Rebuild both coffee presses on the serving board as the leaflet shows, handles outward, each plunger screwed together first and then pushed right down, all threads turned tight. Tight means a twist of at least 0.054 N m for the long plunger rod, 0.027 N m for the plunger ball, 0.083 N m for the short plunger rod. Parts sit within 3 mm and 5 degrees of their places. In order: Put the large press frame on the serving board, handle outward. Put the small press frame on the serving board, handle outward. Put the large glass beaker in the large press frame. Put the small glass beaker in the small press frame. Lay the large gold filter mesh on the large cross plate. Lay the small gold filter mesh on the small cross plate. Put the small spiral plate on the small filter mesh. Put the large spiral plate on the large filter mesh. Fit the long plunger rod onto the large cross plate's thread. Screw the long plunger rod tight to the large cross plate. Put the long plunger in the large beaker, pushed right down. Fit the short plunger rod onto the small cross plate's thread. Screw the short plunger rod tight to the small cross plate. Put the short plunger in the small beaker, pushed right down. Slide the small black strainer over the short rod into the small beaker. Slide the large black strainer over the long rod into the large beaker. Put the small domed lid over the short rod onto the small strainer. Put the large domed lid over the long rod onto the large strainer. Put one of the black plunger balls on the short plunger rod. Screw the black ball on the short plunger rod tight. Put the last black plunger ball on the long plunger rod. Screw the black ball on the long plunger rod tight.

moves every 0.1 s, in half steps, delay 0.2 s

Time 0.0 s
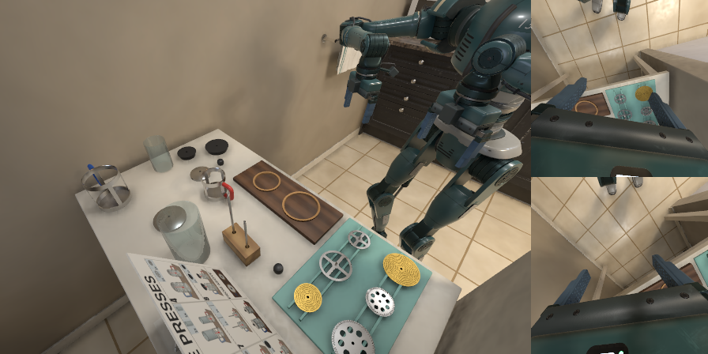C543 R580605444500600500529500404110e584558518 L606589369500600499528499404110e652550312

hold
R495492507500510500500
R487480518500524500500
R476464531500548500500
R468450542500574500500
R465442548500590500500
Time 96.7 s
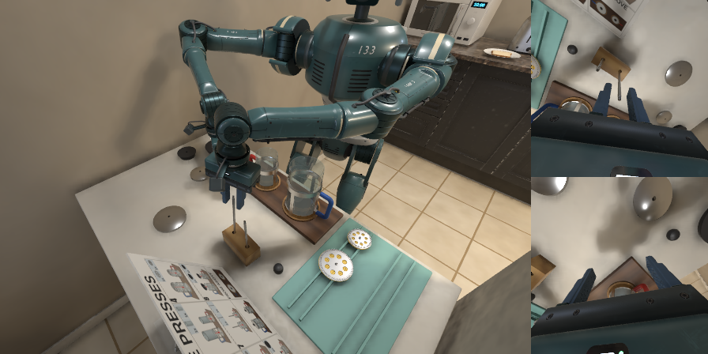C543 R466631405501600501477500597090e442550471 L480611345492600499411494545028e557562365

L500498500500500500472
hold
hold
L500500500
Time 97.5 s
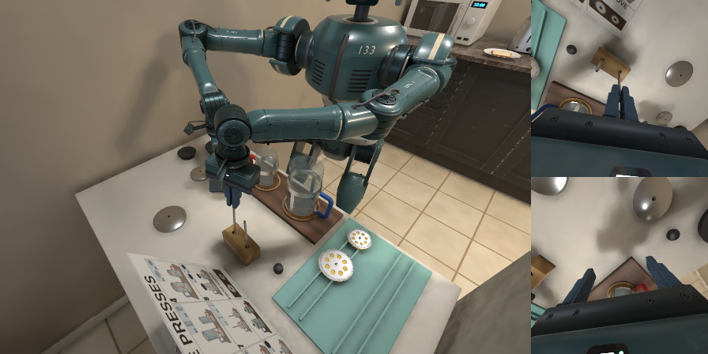C543 R466631405501600501477500597090e442550471 L480611346492600499411493545005e557562365

L500486500
L500468500
L500442500
L505430497500496500500
L531432490500476500500
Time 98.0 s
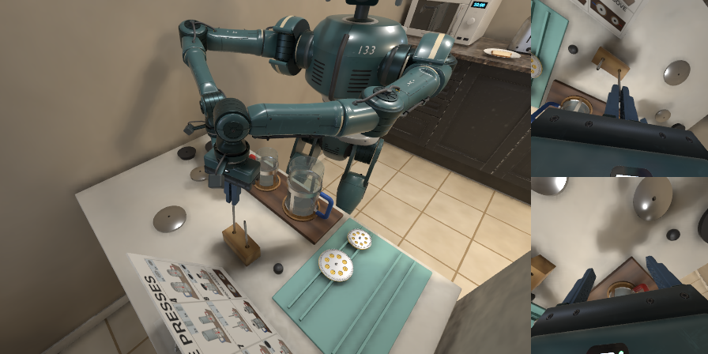C543 R466631405501600501477500597090e442550471 L480607346492600499411493545005e557560365

L562448481503450496500
L592466469504426495500
L608480465504410495500
L613490465503404494500
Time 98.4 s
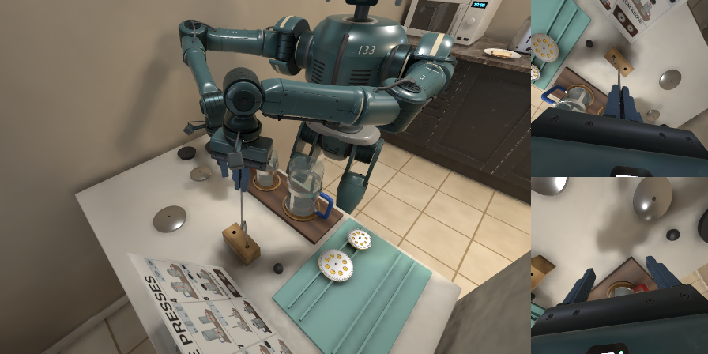C543 R466631405501600501477500597090e442550471 L489594343494600498403494522005e562554360

L607496468505402493500
L604502470503400494500e592496465
L606508469503400494500e595492470
L608512470502402495500e596486476
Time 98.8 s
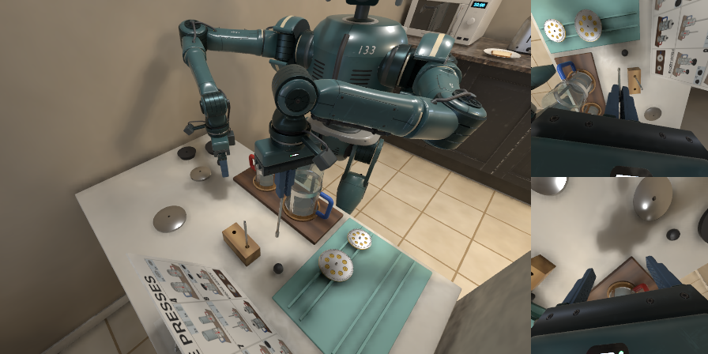C543 R466631405501600501477500597090e442550471 L512591335499600497411498454005e582555348

L610518469502404495500e597494482
L602526471501414497500
L586534475501430497500
L553530485501456497500
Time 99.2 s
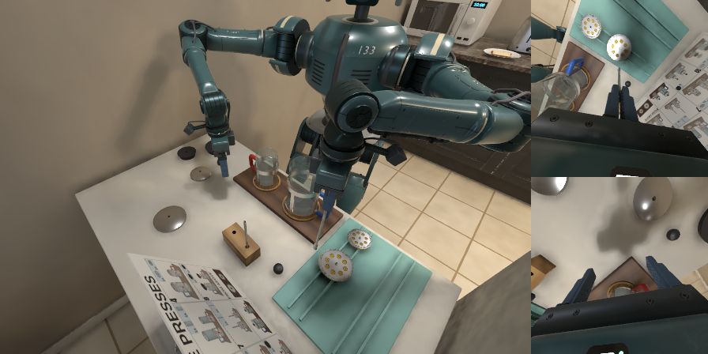C543 R466631405501600500477500597090e442550471 L535594329503600498463500407005e603554342

L521520493499480498500
hold
L500502500500498500500
hold
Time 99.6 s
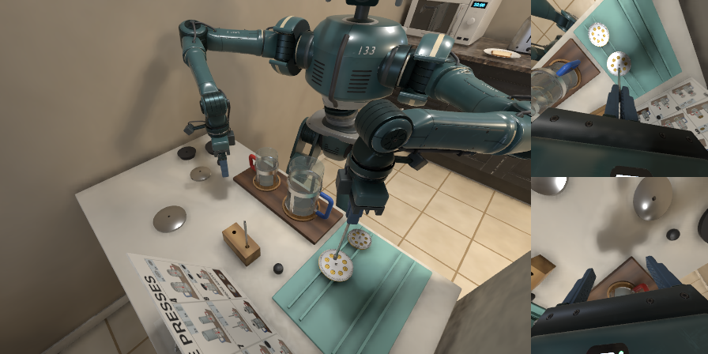C543 R466631405501600501477500597090e442551471 L544600326505600499490500401005e614557341

hold
hold
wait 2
L509512500
L516526500
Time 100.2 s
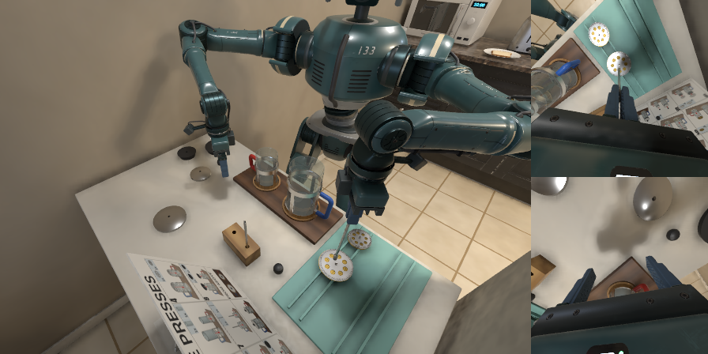C543 R466631405501600501477500597090e442551471 L544600326504600500490500400005e614557341

L513528500
L504522500
L500518500
L500516500
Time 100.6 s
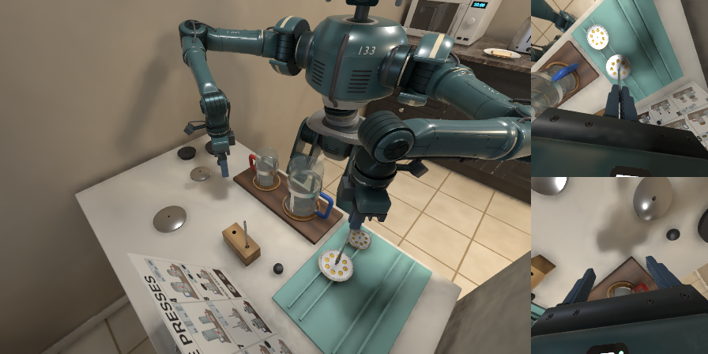C543 R466630405501600501477500597090e442551471 L546604326504600499490500400005e617559341

L500510500
hold
hold
L499508498500550500500
L499508498500600500500
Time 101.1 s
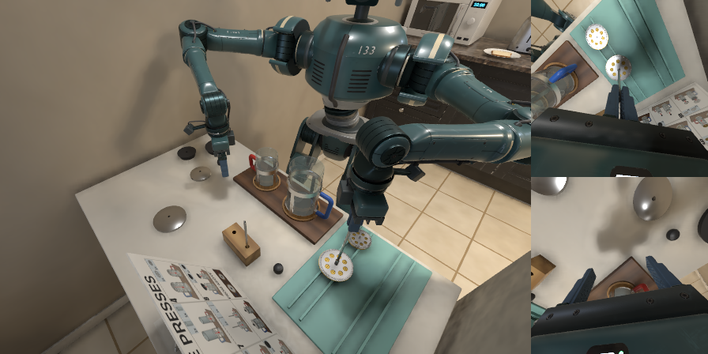C543 R466630405501600500477500597090e442550471 L546607326505600499490500400005e617560341

L499508498501622502500
L499508498501622502500
L499508498500624500500
L496508497500624500500
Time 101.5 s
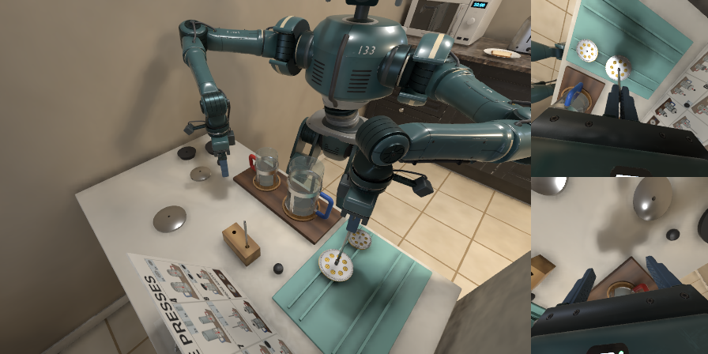C543 R466631405501600500477500597090e442551471 L546607325504600497438500421005e617560341

L496508497502624499500
L497508499500624500500e506496499
L497508499500624500500
L497508499500624500500
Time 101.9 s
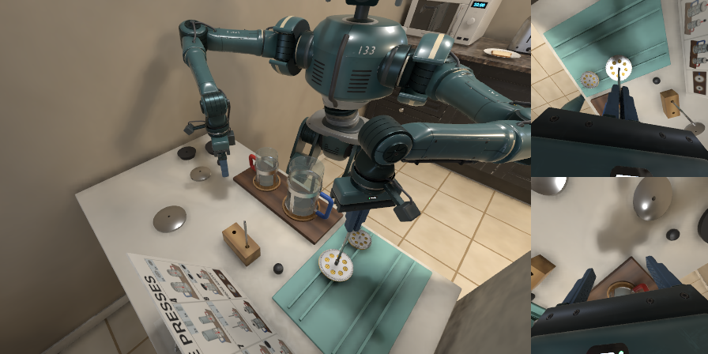C543 R466630405501600500477500597090e442551471 L546607325501600496400501498005e618560341

L496508502500624500500
L496508502500624500500
L498508501500624500500
L498508501500624500500
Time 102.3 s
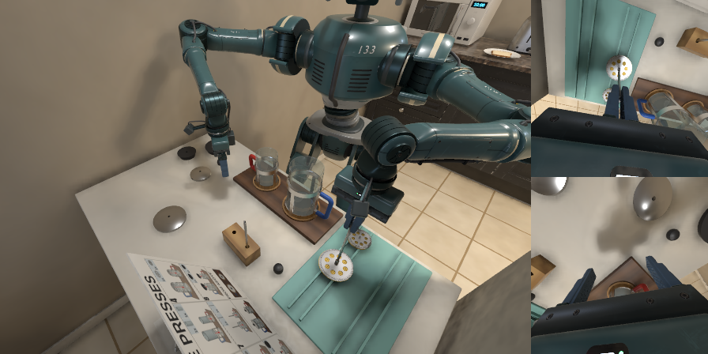C543 R466630405501600500477500597090e442550471 L545607325498600497436501577005e619560342

L499508503500624500500
L499508503500624500500
L501508502502624499500
L501508502502624499500
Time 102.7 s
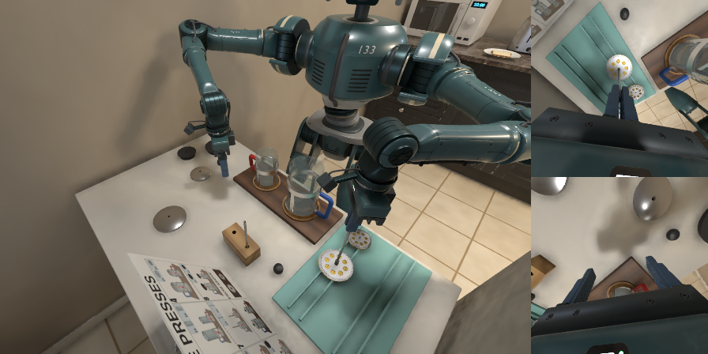C543 R466630405501600500477500597090e442550471 L545607326497600500521500598005e619561342

L501508502500624500500e497496499
L501508502500624500500
L503508501500624500500
L503508501500624500500
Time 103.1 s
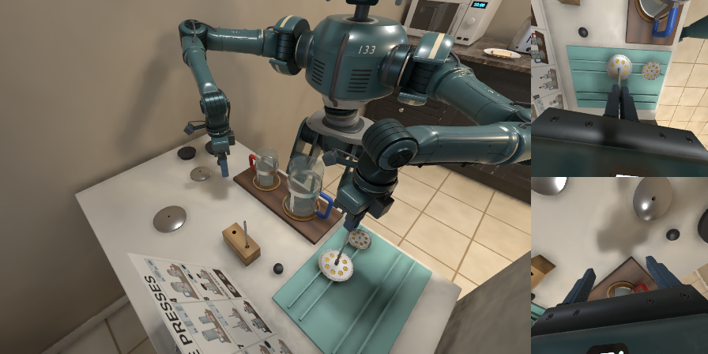C543 R466630405501600500477500597090e442550471 L545607326499600503589500545005e619560341

L503508501500624500500
L502508499500626500500
L502508499500626500500
L502508499500608500511
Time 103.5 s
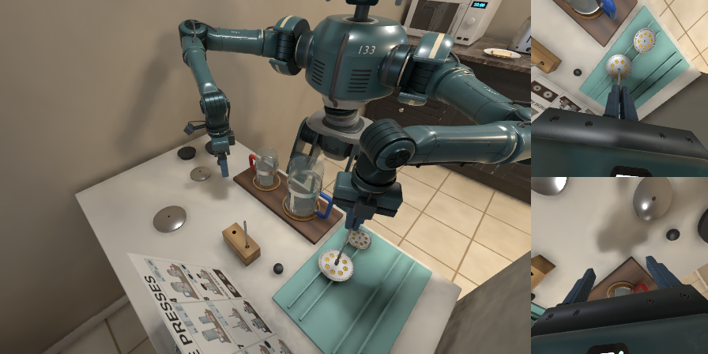C543 R466630405501600500477500597090e442550471 L546607326502600503591499459005e618560341

L500504500500524500500
L498500501500434500500
L497498499496388502500e506494499
L496504497493380504500
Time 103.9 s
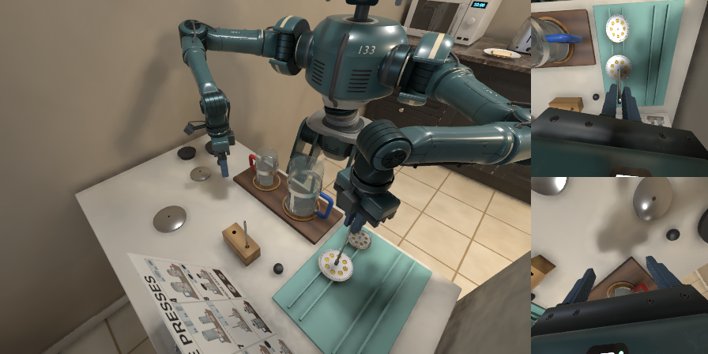C543 R466631405501600501477500597090e442550471 L546608326504600502550500414015e617561341

L499510498495380503500
L499514498498378501500
L500516500500378500500
L500516500500380500500
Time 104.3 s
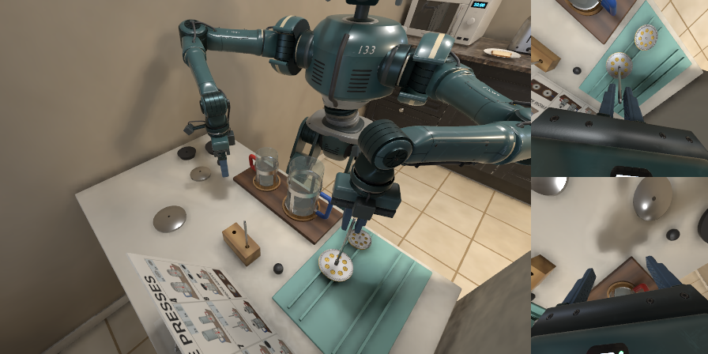C543 R466630405501600500477500597090e442550471 L546608326501600500598499480016e618560341

L500514500498380501500
L500514500498378501500
L500516500500378500500e500502500
L500516500500378500500
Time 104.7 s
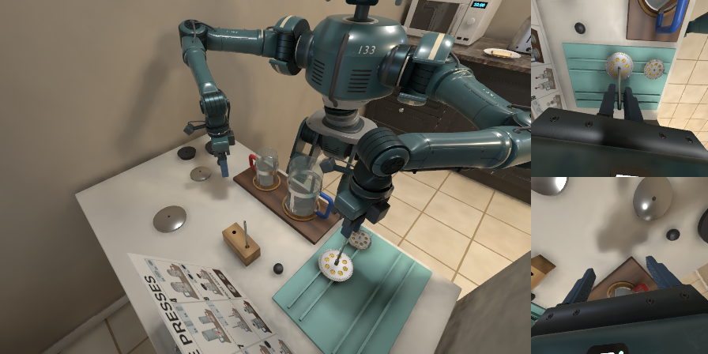C543 R466630405501600501477500597090e442550471 L546611326501600500577499563016e618562342

L500514500500378500500
L500516500500380500500
L500516500498380501500
L500516500498378501500
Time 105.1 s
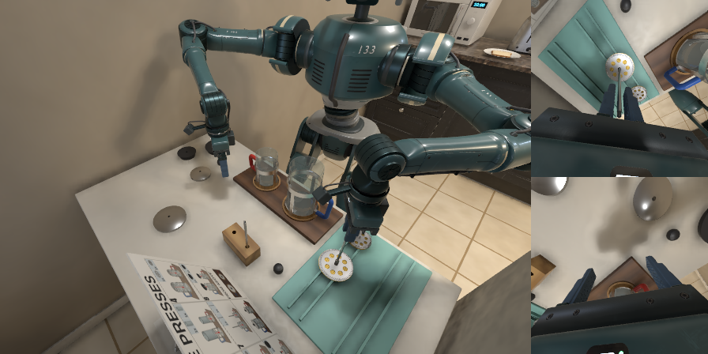C543 R466631405501600501477500597090e442550471 L546615326501600500499500600016e618564342

L500516500500378500500
L500514500500378500500
L498508501500378500500e500500500
L500504500500380500494
